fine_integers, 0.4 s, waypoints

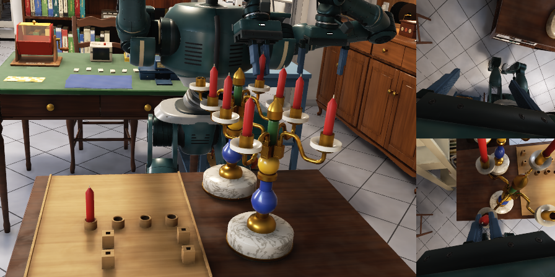R 411 60 283, 45 5 -89, 18 -98 3, 15. L 259 282 253, 0 0 -100, 0 -100 0, 110. Base. Camera 1520 -290 543, -91 19 -36, 18 98 7
41070,5965,28295,-30312,-2826,-7303,1482,25929,28222,25253,31411,12,11,11000,0,0,0

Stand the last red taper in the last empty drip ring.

41132,5918,28123,-30357,-2818,-7098,2853,25942,28212,25224,31414,16,0,11000,17,-5,0
